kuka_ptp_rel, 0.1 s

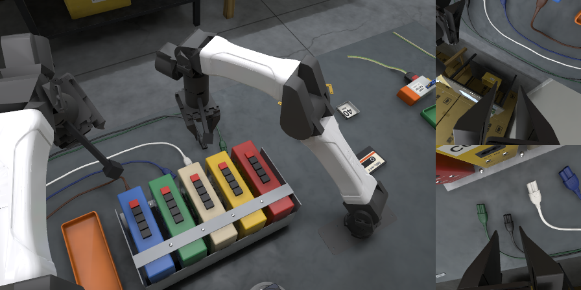R joints 30 49 49 82 92 37, 423 -62 55, 1 -3 -100, 12 99 -3, 36. L joints 13 1 84 60 85 25, 412 182 228, 54 -22 -81, -8 95 -31, 36. Camera -19 162 767, 47 -29 -84, -46 -89 5

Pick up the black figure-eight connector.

R: PTP_REL {A1 -0.04, A2 0.47, A3 0.16, A4 0.00, A5 -0.59, A6 -0.32}
R: GRIP(33.1)
